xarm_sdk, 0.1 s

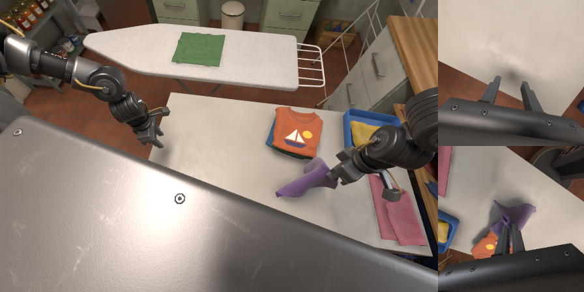R 389 -232 992, 4 6 -100, -81 59 0, 7. L 346 360 881, 8 -16 -98, -88 -48 1, 44. Base. Camera 108 22 1529, 41 16 -90, 36 -93 0
right.set_servo_cartesian([388.7, -231.9, 992.1, -180.0, 4.0, -125.9])
right.set_gripper_position(52)
left.set_servo_cartesian([345.8, 359.6, 880.8, 179.7, -10.2, -61.0])
left.set_gripper_position(337)
base.move(0.0, 0.0, 0.0)

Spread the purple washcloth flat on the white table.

right.set_servo_cartesian([389.0, -232.1, 992.2, -180.0, 4.0, -126.0])
right.set_gripper_position(53)
left.set_servo_cartesian([345.9, 359.8, 880.8, 179.7, -10.2, -61.0])
base.move(-0.1, 0.0, 0.0)
